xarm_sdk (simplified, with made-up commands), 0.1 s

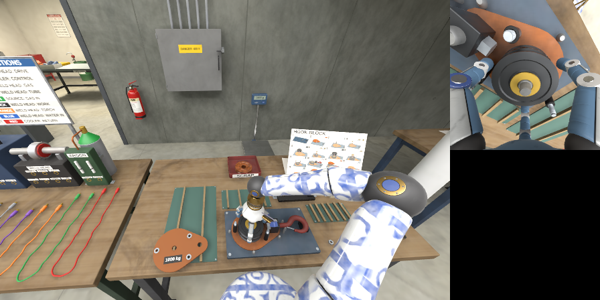R 405 36 52, 0 0 -100, -29 96 0, 116, tips 0 -66 147, 57 32 147, -58 34 147. Base. Camera 27 151 743, 80 0 -60, -1 -100 0
arm.set_servo_cartesian([405.1, 35.5, 51.7, 180.0, 0.2, -163.0])
arm.set_gripper_position(694)
arm.move_thumb(0.0, -65.8, 146.9)
arm.move_index(56.9, 32.4, 146.8)
arm.move_middle(-57.7, 33.5, 146.8)
base.move(0.0, 0.0, 0.0)

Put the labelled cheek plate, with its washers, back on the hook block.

arm.set_servo_cartesian([405.2, 35.6, 58.5, 180.0, 0.2, -163.5])
arm.set_gripper_position(751)
arm.move_thumb(0.0, -72.8, 146.9)
arm.move_index(62.9, 36.4, 146.8)
arm.move_middle(-62.7, 36.5, 146.8)
